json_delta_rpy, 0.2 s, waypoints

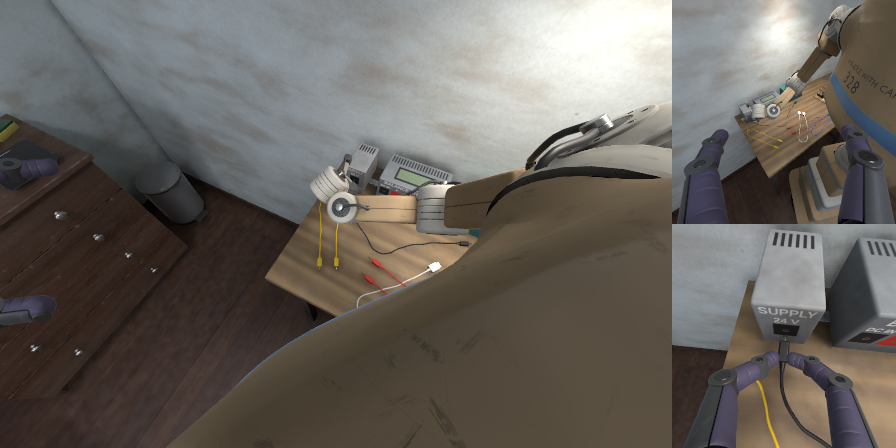R 450 -396 875, 31 -57 -76, -88 -48 0, 7, tips 0 -13 144, 0 10 144. L 304 90 1331, -15 -89 -43, -99 17 0, 126, tips 0 75 146, 0 -74 147. Base. Head -38 59. Camera 69 -41 1512, 40 -32 -86, -62 -79 0

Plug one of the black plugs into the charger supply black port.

{"right": {"position": {"x": 2.4, "y": -3.2, "z": 1.4}, "rotation": {"roll": 0.0, "pitch": 0.0, "yaw": -0.1}, "grip": 0.00, "thumb": {"thumb_x": 0.0, "thumb_y": 15.3, "thumb_z": -7.0}, "index": {"index_x": 0.0, "index_y": -22.9, "index_z": -12.4}}, "left": {"position": {"x": 0.2, "y": 0.0, "z": 0.0}}, "base": {"forward": 0.2, "left": 0.1, "turn_left": 0.0}}
